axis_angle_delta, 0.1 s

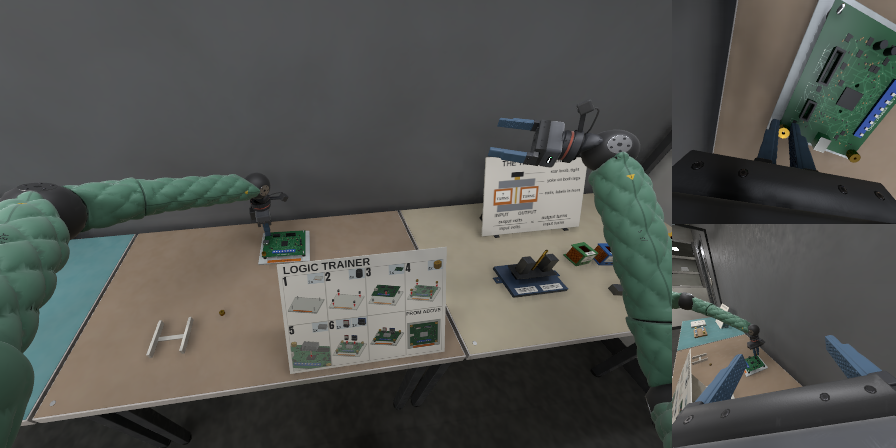R 793 -370 477, 46 89 -7, 87 -43 23, 110. L 891 296 41, 0 0 -100, -96 -29 0, 15. Base. Camera 148 2 767, 74 3 -68, 4 -100 0

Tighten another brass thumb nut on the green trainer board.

right position: 0.0 0.0 0.0; rotation: -0.68 -0.72 -0.10 0.1
left position: -0.1 0.0 0.0; rotation: -0.02 0.00 -1.00 25.5; gripper: 0.0
base: 0.0 0.0 0.0
